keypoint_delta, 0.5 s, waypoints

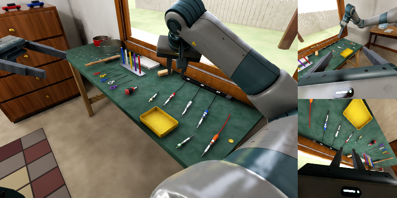R 87 299 540, 4 84 53, -97 -10 23, 36. L -313 211 471, 94 33 -3, -3 -3 -100, 128. Camera 516, -3 62 79, 100 5 0

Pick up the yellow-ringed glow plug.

R413644684484533354497544387 L500500500500500500500500500
